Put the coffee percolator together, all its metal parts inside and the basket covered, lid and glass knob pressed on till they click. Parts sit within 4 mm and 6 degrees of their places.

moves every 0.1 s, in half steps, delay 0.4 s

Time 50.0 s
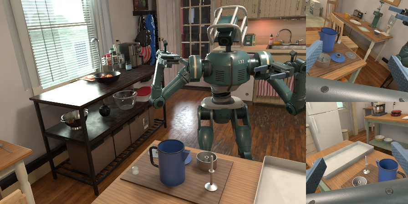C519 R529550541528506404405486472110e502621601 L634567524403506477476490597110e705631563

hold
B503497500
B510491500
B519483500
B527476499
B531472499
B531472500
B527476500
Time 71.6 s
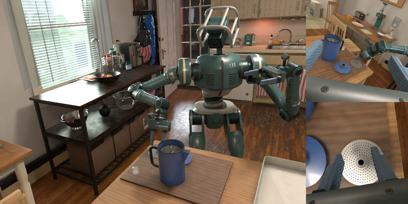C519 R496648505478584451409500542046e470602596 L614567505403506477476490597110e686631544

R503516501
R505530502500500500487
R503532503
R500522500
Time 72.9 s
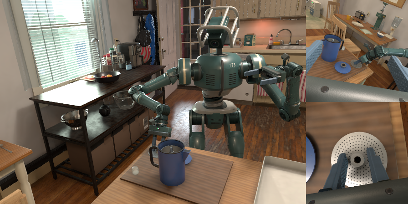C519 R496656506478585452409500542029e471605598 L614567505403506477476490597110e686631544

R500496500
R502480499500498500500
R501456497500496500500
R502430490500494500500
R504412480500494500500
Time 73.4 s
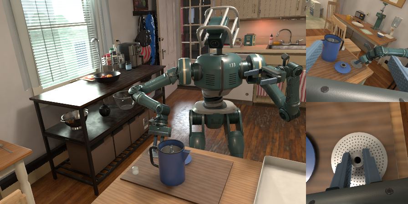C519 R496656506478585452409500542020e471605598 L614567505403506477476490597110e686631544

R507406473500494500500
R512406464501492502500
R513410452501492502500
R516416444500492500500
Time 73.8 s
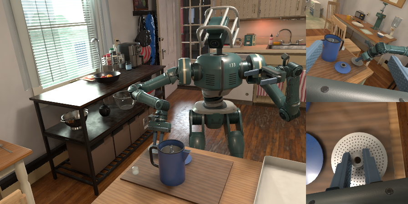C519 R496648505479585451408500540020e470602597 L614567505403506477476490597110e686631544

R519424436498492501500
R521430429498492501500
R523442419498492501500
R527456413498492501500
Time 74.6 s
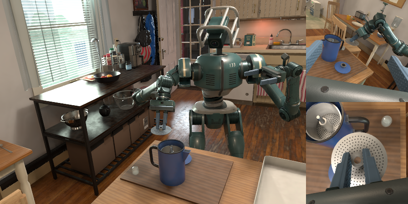C519 R503612482485585449404500529020e480603567 L614567505403506477476490597110e686631544

R514522448498494501500
R508518465
R505512482
hold
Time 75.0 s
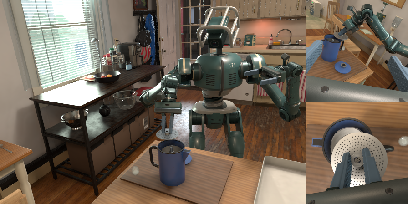C519 R509609463487585449403500524020e491600551 L614567505403506477476490597110e686631544

R500502500
hold
hold
hold
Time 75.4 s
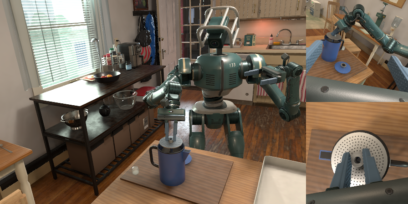C519 R511613455488585448402500522020e496600547 L614567505403506477476490597110e686631544

R500510500499498498500
R500522500501498497500
R500526500501500497500
R500524500
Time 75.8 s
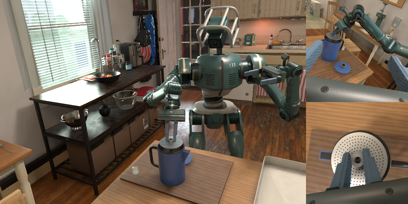C519 R511613455488584448402500522020e496600547 L614567505403506477476490597110e686631544

R500524500
R500524500
R500520500
R500516500
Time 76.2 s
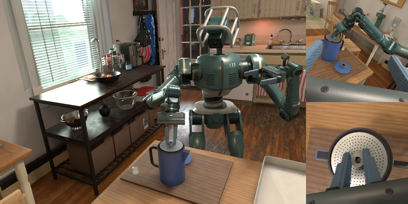C519 R511617455490585448402501521020e496602548 L614567505403506477476490597110e686631544

R500510500
hold
hold
R500500500500500500518
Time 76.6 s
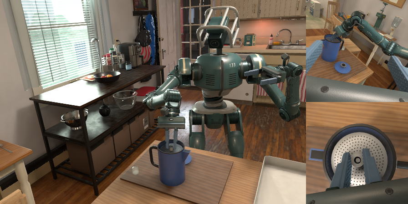C519 R511622455490585448402501521020e495604549 L614567505403506477476490597110e686631544

hold
hold
hold
R500488500
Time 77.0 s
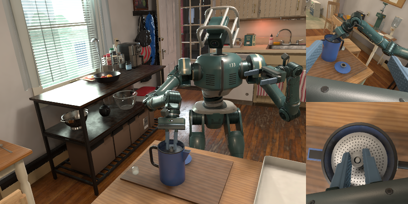C519 R511623455490585448402501521020e495604549 L614567505403506477476490597110e686631544

R500468500
R505454515500500500525
R514450540
R522468567500498500500
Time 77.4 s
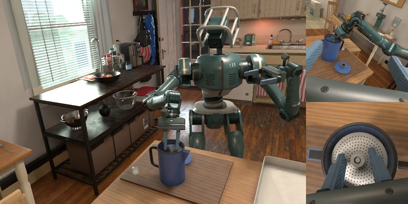C519 R511623455490585448402501521038e495604549 L614567505403506477476490597110e686631544

R528500586
R531534592500498500500
R528556586500496500500e471542562
R525576574500496500500
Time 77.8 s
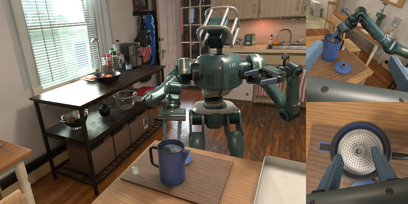C519 R513613460490584447402501521052e494602549 L614567505403506477476490597110e686631544

R522590558500498500500
R516592541500498500500
R509586524500496500500
R505574511
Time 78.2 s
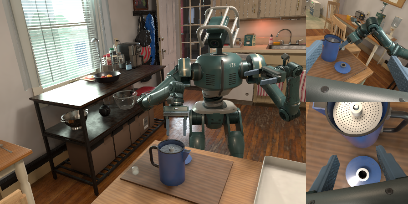C519 R520621479491584447402501518063e487608561 L614567505403506477476490597110e686631545

R502556505500498500500
R501534502
hold
R500502500
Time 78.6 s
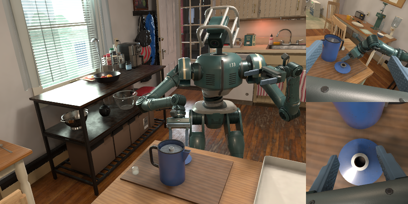C519 R522640487491584446401500516063e484615572 L614567505403506477476490597110e686631545

hold
hold
R502518499
R504534500500500500487
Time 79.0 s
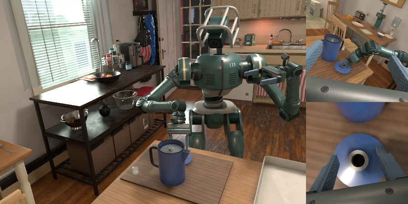C519 R522646487491584446401500516063e484617575 L614567505403506477476490597110e686631545

R503536501
R500526500
R500514500
hold
hold
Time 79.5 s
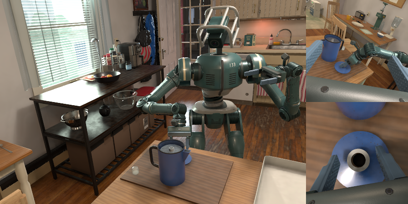C519 R523651487491584446401500516057e484618575 L614567505403506477476490597110e686631545

R500500500500500500460
R500500500500500500460
R500500500500500500460
R500500500500500500461
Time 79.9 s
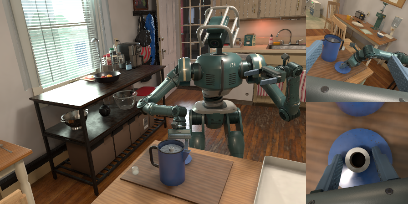C519 R523654487491584446401500516050e485620576 L614567505403506477476490597110e686631545

R500496500
R499476503
R501448506
R502420510
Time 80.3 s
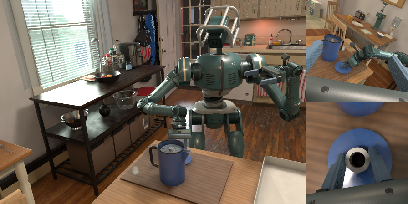C519 R523654487491584446401500516038e485620576 L614567505403506477476490597110e686631545

R504400509500502500500
R503392507
R502390505
R497390497501502502500
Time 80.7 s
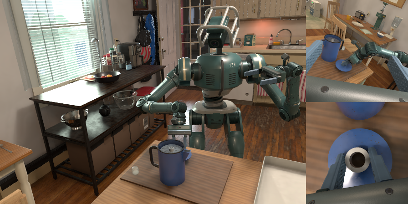C519 R523646488491584446401500516038e484618576 L614567505403506477476490597110e686631545

R493394484
R483414453500502500500
R474442424
R469476407500502500500
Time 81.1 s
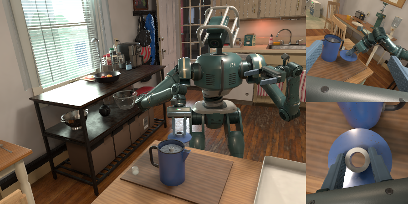C519 R524622490491584446401500517038e483611569 L614567505403506477476490597110e686631545

R465498399498502501500
R466512406
R469518417498502501500
R476516436
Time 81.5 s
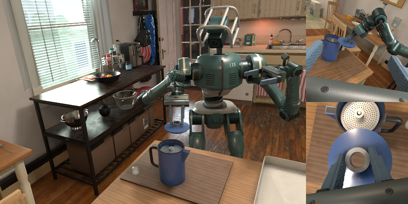C519 R519606478490584447402500518038e487603558 L614567505403506477476490597110e686631545

R485512456
R492508477
R497502493498502501500
hold
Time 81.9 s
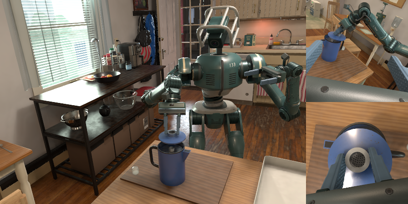C519 R512608459490584447402500520038e493599549 L614567505403507477476490597110e686631545

hold
R500514500
R500524500
R500524500
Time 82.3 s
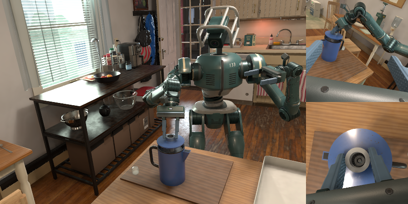C519 R511609455489584446402500521038e496598547 L614567505403506477476490597110e686631545

R500518500
R500516500
R500514500
R500516500
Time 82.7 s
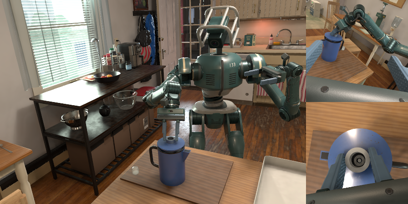C519 R511613455489584446402500521038e496600547 L614567505403506477476490597110e686631545

R500524500
R500530500502500499500
R499536498
R499534498
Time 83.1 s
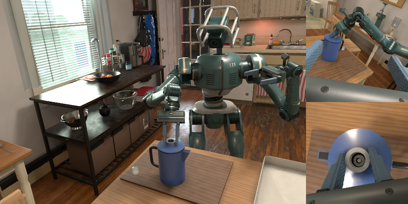C519 R511615455489583446402501521038e495601548 L614567505403506477476490597110e686631545

hold
hold
R500522500
R500512500
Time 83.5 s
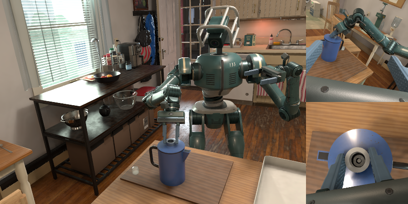C519 R511615455489582444402501521038e495602549 L614567506403506477476490597110e686631545

R500504500506498499500
R500500500
R500498500
hold
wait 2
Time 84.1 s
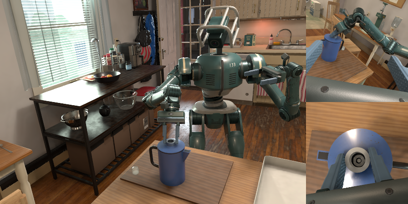C519 R511615455489583446402501521038e495602549 L614567505403506477476490597110e686631545

hold
R500496500
hold
hold
R500496500500500500517
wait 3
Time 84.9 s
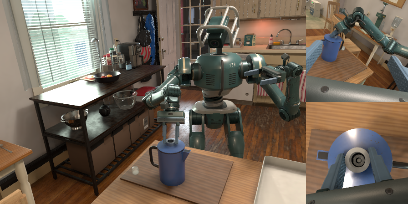C519 R511615455490584446402501520038e495601548 L614567505403506477476490597110e686631545

R496500502500500500503
R476488506500498500500
R449476512498494501500
R423466520498492501500
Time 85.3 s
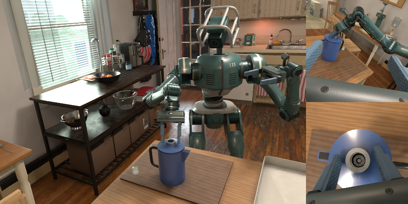C519 R511615455490584446402501520055e495601548 L614567505403506477476490597110e686631545

R408462524498490501500
R400466526498488501500
R397478525497488499500e466488535
R399500524497488499500e471498537
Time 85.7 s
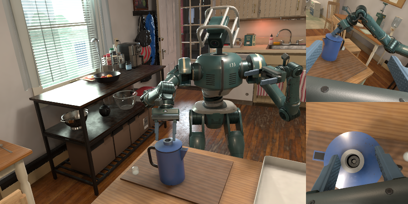C519 R503611457491583445401501517058e492600550 L614567505403506477476490597110e686631545

R405526523498488501500
R425558519498488501500
R453588513497486499500
R480604505497486499500
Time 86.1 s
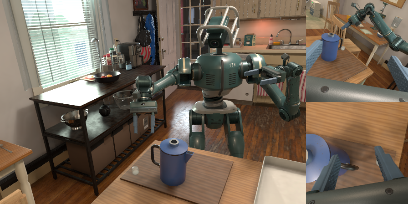C519 R482605463496582443400501509058e484596558 L614567505403506477476490597110e686631545

R498608501498488501500
R510600498498490501500
R514588496497490499500
R514566496497492499500
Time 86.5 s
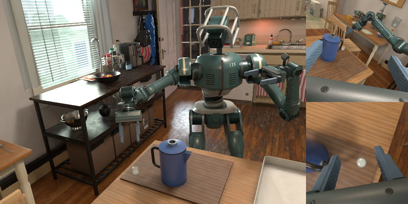C519 R468619466502581442400501499058e479599567 L614567505403506477476490597110e686631545

R510546498498494501500
R504522500498496501500
hold
hold
